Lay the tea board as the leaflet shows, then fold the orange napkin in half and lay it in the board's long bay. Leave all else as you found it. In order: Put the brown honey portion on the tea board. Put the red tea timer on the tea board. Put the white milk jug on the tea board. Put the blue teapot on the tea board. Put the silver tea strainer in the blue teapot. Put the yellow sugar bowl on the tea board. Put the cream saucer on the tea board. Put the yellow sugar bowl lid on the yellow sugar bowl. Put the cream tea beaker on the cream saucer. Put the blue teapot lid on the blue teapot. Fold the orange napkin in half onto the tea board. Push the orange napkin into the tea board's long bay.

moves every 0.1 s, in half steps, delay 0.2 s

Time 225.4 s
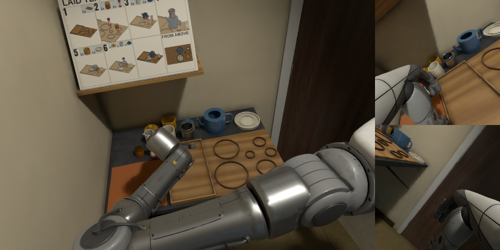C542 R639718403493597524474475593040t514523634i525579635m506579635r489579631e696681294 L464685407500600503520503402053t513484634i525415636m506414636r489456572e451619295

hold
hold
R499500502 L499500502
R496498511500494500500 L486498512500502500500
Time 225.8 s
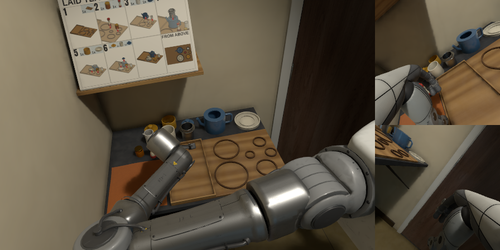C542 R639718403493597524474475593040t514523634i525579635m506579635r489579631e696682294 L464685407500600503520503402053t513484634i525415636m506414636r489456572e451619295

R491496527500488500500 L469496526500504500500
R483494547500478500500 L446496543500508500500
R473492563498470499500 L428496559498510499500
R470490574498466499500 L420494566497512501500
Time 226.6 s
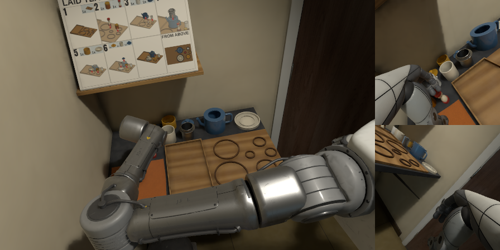C542 R628715425487597519442477578040t514523634i525579635m506579635r489579631e714689339 L438684427501600500507500400053t513484634i525415636m506414636r489456572e448621314

R468488578500464500500 L422502559499510502500
R468488578500464500500 L438520549501508503500
R466486577499462502500 L455540536501506503500
R468486574497464501500 L474546517
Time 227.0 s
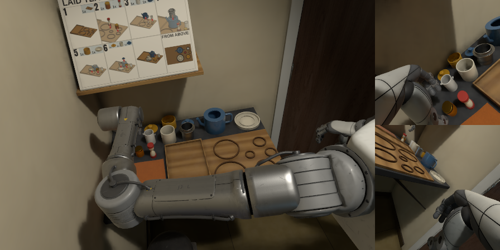C542 R621713442483597514423478560040t514523634i525579635m506579635r489579631e721681371 L422686439501600500499500400053t513484634i525415636m506414636r489456572e450628332

R471488570497468501500 L491540503
R478488554499476502500 L499524496499500502500
R486490537502482501500
R494496517 L503498497
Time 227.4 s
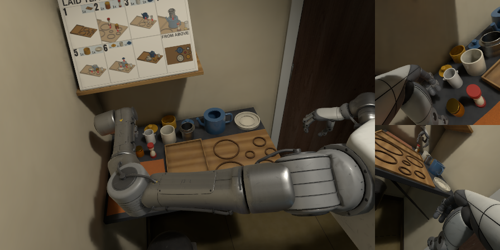C542 R614710457480598509411478540040t514523634i525579635m506579635r489579631e721668396 L418695442501600500498500400053t513484634i525415636m506414636r489456572e452633338

R501498504499498502500
hold
hold
hold
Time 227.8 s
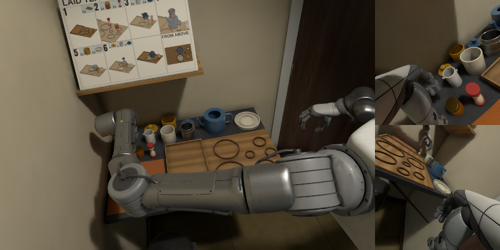C542 R613710459479598508410478537040t514523634i525579635m506579635r489579631e720665400 L418695442500600500498500400053t513484634i525415636m506414636r489456572e452633338

hold
hold
R501500496
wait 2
R501498498
hold
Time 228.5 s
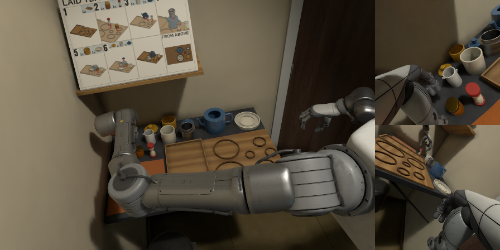C542 R612710459479598508410478537040t514523634i525579635m506579635r489579631e720665399 L418695442500600500498500400053t513484634i525415636m506414636r489456572e452633338

L509502499
L521512499
L526526498
L520538498
L511542497
L505536497
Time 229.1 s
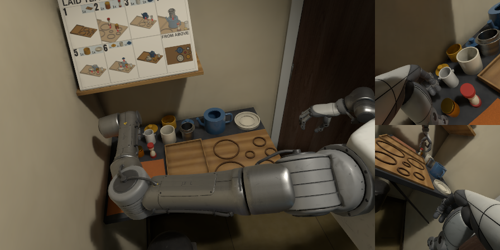C542 R612710459479598508410478537040t514523634i525579635m506579635r489579631e720665399 L421699442500600500498500400053t513484634i525415636m506414636r489456572e453636337

L503526499t501496500i500503500m500504500
L503516499t501495500i500505500m500506500
L503508497t501495500
Li500502499m500502499r500500499
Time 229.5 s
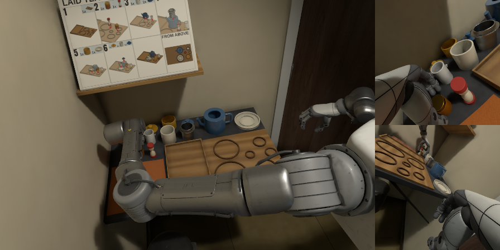C542 R612710459479598508410478537040t514523634i525579635m506579635r489579631e720665399 L422707442500600500498500400050t513482634i525416636m506417636r489456572e454639338

Lt500493499i500503500m500504499r500500498
Lt500498500m500502500r501500500
Lt501496500i500504500m500504500r500500501
Lt500497500i500505500m500504500
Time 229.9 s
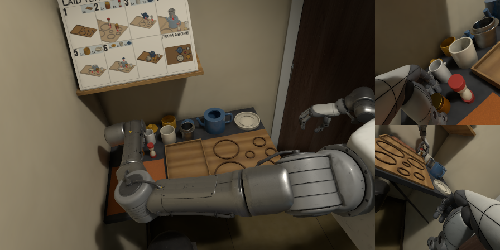C542 R612710459479598508410478537040t514523634i525579635m506579635r489579631e720665399 L422708442500600500498500400039t514476634i525420635m506422635r489456570e454640338

Li500505500m500505500
Lt501496500i500504500m500505500
Lt500501500i500505500m500499500
Li500505500
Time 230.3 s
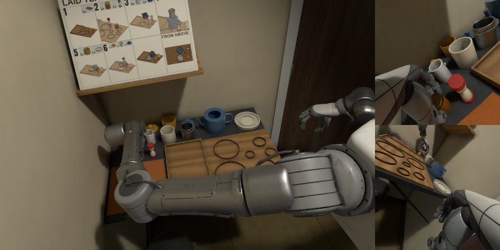C542 R612710459479598508410478537040t514523634i525579635m506579635r489579631e720665399 L422708442500600500498500400032t515474634i525426635m506426635r489456572e454640338

Lt500499500i501500500m500501500
Lt501493499i500500499m500504499r500500499
Lt501490498i500500499m500505499r500500497
Lt500493499i499503499
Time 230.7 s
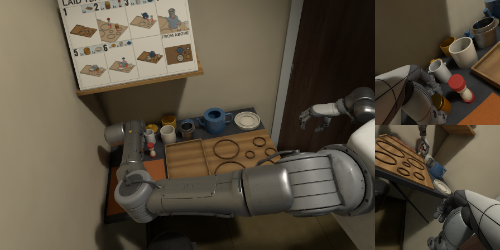C542 R612710459479598508410478537040t514523634i525579635m506579635r489579631e720665399 L422708442500600500498500400032t514475634i526428636m506426635r489456572e454640338

Lt500494499m500504499r500500497
Lt500493499i499504500m500505499r500500497
Lt500493498i500504499r500500497
Lt500492498r500500497
